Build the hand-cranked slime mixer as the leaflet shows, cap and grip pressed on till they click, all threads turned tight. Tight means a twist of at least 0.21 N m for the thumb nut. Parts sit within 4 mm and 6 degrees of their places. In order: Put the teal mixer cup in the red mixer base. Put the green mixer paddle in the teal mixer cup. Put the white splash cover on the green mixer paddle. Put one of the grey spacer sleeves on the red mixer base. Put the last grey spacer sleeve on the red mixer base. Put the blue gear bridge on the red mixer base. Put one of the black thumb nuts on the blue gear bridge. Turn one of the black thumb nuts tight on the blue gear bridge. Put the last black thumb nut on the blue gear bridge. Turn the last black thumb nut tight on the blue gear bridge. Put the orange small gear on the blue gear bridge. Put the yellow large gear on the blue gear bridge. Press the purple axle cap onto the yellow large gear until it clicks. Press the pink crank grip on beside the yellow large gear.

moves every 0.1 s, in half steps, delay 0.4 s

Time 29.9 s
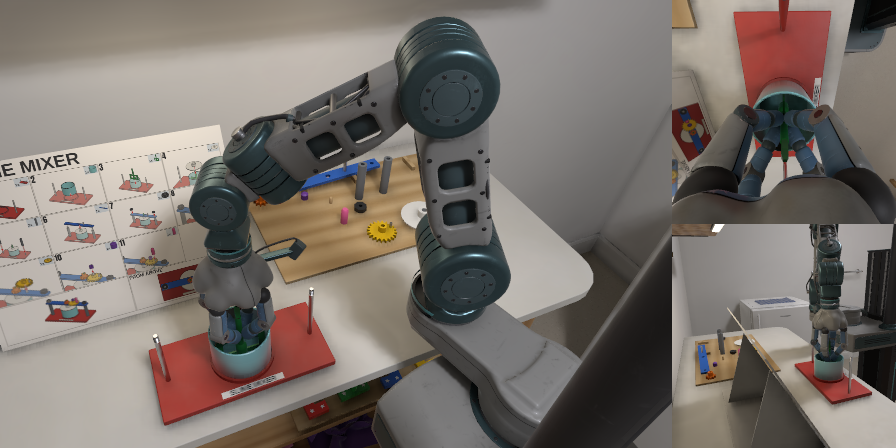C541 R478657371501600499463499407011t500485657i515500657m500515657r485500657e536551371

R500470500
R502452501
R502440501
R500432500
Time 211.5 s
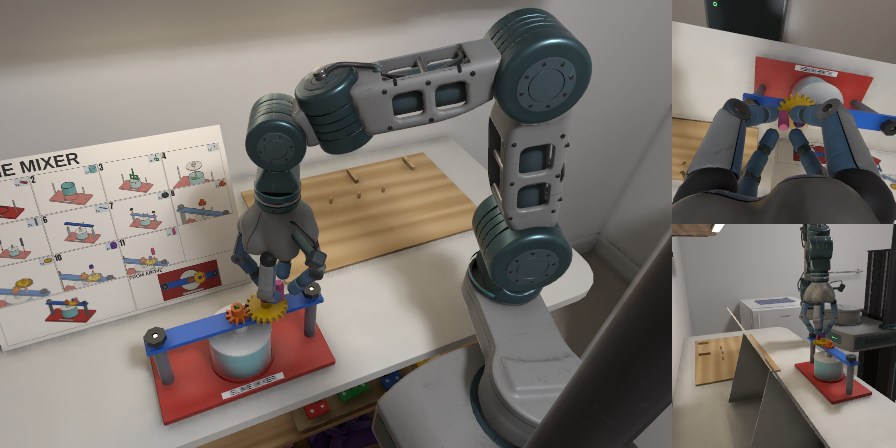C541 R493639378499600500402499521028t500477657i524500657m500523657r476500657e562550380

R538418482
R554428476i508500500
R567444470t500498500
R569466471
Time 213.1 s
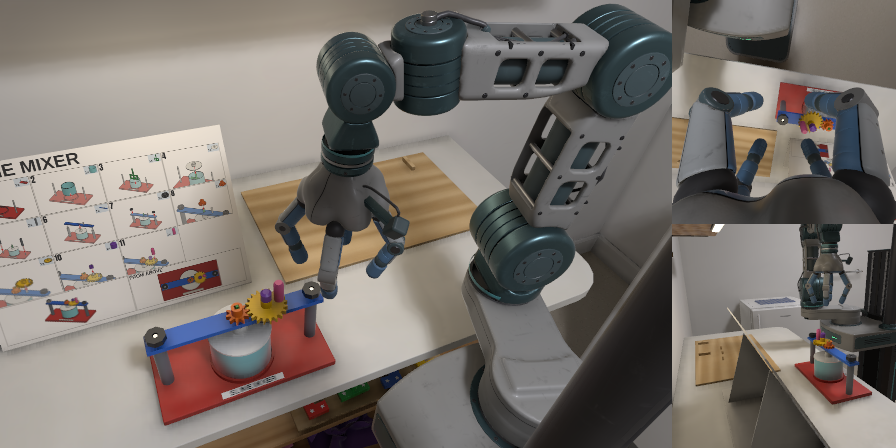C541 R513616369500600500402500521080t500451657i549500658m500550657r450500658e585548382

hold
hold
hold
hold
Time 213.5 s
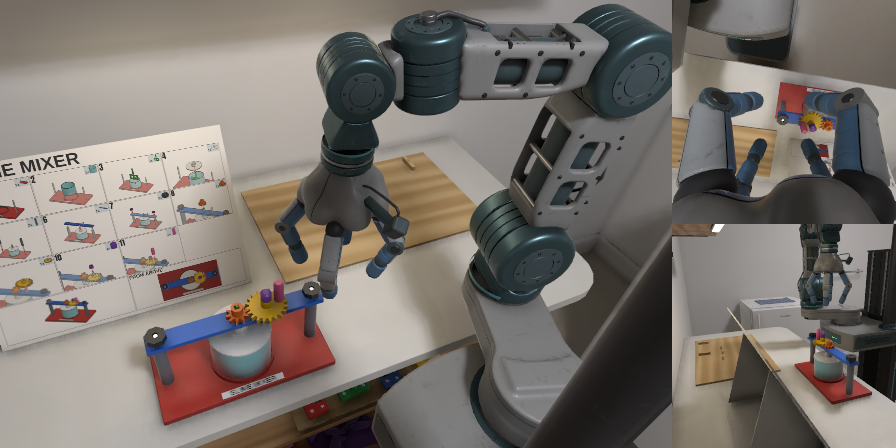C541 R513616369500600500402500521080t500451657i549500658m500550657r450500658e585548382

hold
hold
hold
hold
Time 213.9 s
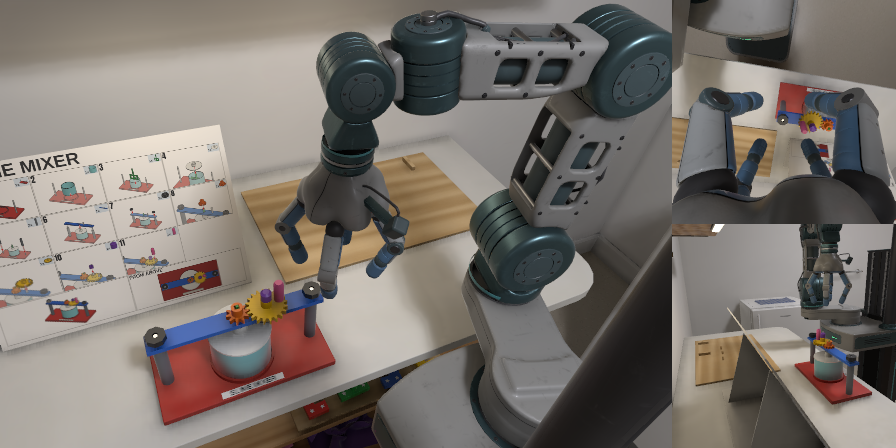C541 R513616369500600500402500521080t500451657i549500658m500550657r450500658e585548382

done
